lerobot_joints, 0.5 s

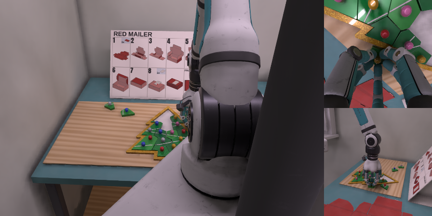R joints 55 34 119 0 26 2, 319 -363 817, 0 0 -100, 54 -84 0, 20, tips 0 -18 147, 17 -5 147, 10 15 147, -10 14 147, -17 -5 147. Torso joints 678. Base. Camera -73 354 1412, 51 -67 -55, -80 -61 0
{"j1.pos": 54.5, "j2.pos": 34.4, "j3.pos": 119.3, "j4.pos": 0.2, "j5.pos": 26.5, "j6.pos": 2.3, "grip.pos": 12, "thumb_x.pos": 0.0, "thumb_y.pos": -17.8, "thumb_z.pos": 146.5, "index_x.pos": 17.0, "index_y.pos": -5.3, "index_z.pos": 147.0, "middle_x.pos": 10.5, "middle_y.pos": 14.9, "middle_z.pos": 146.7, "ring_x.pos": -10.3, "ring_y.pos": 14.0, "ring_z.pos": 147.0, "little_x.pos": -16.7, "little_y.pos": -5.1, "little_z.pos": 147.3, "t1.pos": 678.3, "forward.pos": 0.0, "left.pos": 0.0, "turn_left.pos": 0.0}

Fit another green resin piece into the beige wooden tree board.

{"j1.pos": 54.5, "j2.pos": 34.8, "j3.pos": 119.3, "j4.pos": 0.2, "j5.pos": 25.9, "j6.pos": 2.3, "grip.pos": 0, "thumb_x.pos": 0.0, "thumb_y.pos": -10.0, "thumb_z.pos": 146.6, "index_x.pos": 11.7, "index_y.pos": -4.4, "index_z.pos": 146.8, "middle_x.pos": 5.9, "middle_y.pos": 8.7, "middle_z.pos": 146.7, "ring_x.pos": -6.6, "ring_y.pos": 9.6, "ring_z.pos": 146.7, "little_x.pos": -10.1, "little_y.pos": -3.1, "little_z.pos": 147.0, "t1.pos": 678.3, "forward.pos": 0.0, "left.pos": -0.1, "turn_left.pos": 0.0}
